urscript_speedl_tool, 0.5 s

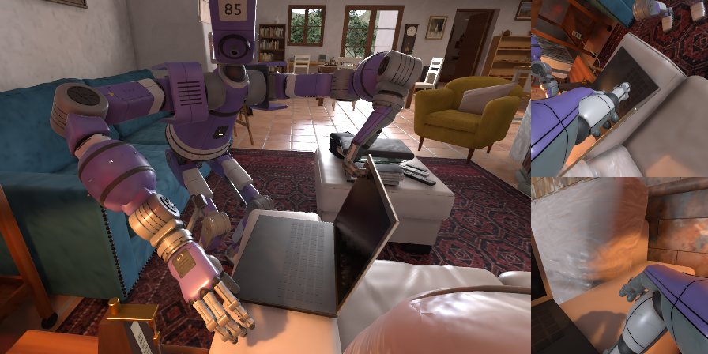R -40 404 351, 64 76 -3, 27 -25 -93, 93, tips 15 -7 124, 21 101 126, 4 101 125, -12 102 121. L 262 248 581, 35 84 -41, 91 -41 -6, 0, tips 64 -96 80, 23 -81 105, 5 -84 111, -13 -78 106. Camera 624, 1 41 91, 100 -1 0

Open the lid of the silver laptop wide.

speedl(in_tool([0.000, 0.000, 0.000, 0.00, 0.00, 0.00]), a=5) # right
rq_move(52) # right
set_thumb([-0.003, 0.000, -0.002]) # right
set_index([0.000, 0.000, 0.000]) # right
set_middle([0.000, 0.000, 0.000]) # right
set_ring([0.000, 0.000, 0.000]) # right
speedl(in_tool([-0.088, -0.008, 0.001, -0.21, -0.29, -0.12]), a=5) # left
rq_move(255) # left
set_thumb([0.000, 0.000, 0.000]) # left
set_index([0.000, 0.000, 0.000]) # left
set_middle([0.000, 0.000, 0.000]) # left
set_ring([0.000, 0.000, 0.000]) # left
